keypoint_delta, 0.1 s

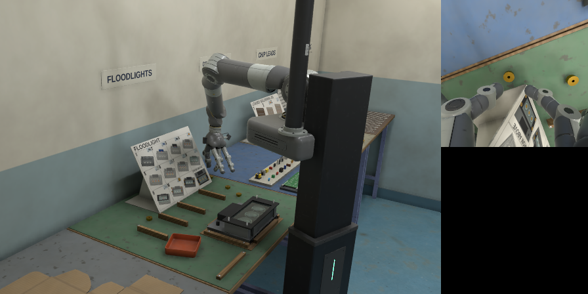R -10 754 2042, -3 100 -3, 59 -1 -81, 35, tips 0 -31 176, 30 124 157, 0 28 178, -30 125 157. Base. Camera 830, 1 31 95, 100 -4 0

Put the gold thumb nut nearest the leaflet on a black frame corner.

R489499506505500511508500502t500500500i500501500m500500500r500500500 B500500500
